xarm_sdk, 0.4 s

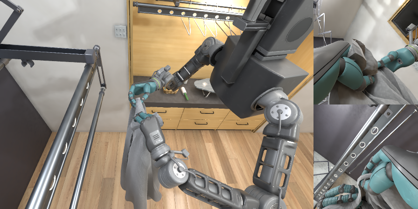R 537 32 1573, 34 94 -5, 94 -34 7, 2, tips 14 41 121, 20 61 122, 3 54 129, -12 49 121. L 536 91 1556, 22 -88 -41, -12 39 -91, 0, tips 21 -35 123, 21 -51 126, 4 -48 126, -11 -45 120. Base. Camera 640 429 2015, -28 -62 -73, -95 31 11
right.set_servo_cartesian([537.5, 32.2, 1573.2, 123.0, -85.0, 127.0])
right.set_gripper_position(16)
right.move_thumb(14.1, 40.8, 121.4)
right.move_index(19.7, 61.3, 122.4)
right.move_middle(2.9, 53.9, 128.7)
right.move_ring(-12.2, 49.1, 121.1)
left.set_servo_cartesian([536.4, 90.9, 1555.9, -114.2, -1.1, -165.5])
left.set_gripper_position(1)
left.move_thumb(21.2, -34.6, 123.1)
left.move_index(21.4, -51.0, 125.9)
left.move_middle(3.9, -48.4, 126.4)
left.move_ring(-11.5, -44.9, 119.8)
base.move(0.0, 0.0, 0.0)

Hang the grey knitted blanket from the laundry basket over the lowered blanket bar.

right.set_servo_cartesian([536.7, 30.8, 1582.3, 113.9, -85.1, 136.2])
right.set_gripper_position(0)
right.move_thumb(21.0, 73.5, 101.6)
right.move_index(19.8, 53.6, 119.5)
right.move_middle(5.8, 33.4, 117.3)
right.move_ring(-11.4, 44.6, 119.0)
left.set_servo_cartesian([538.3, 91.8, 1549.8, -114.3, -1.8, -165.5])
left.set_gripper_position(110)
left.move_thumb(15.6, -26.7, 122.6)
left.move_index(21.3, -64.8, 125.5)
left.move_middle(3.9, -69.7, 127.0)
left.move_ring(-13.1, -72.1, 122.4)
